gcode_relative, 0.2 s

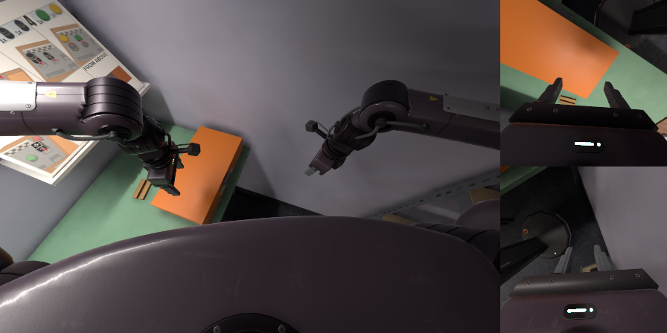R 360 -243 210, 10 11 -99, 72 -69 0, 40. L 347 195 242, 0 4 -100, -100 3 0, 81. Base. Head -6 62. Camera 118 -5 712, 47 -5 -88, -10 -99 0

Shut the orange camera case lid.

T1 G91 G1 X0.5 Y-0.2 Z-0.2
T2 G91 G1 X0.6 Y0.1 Z0.1
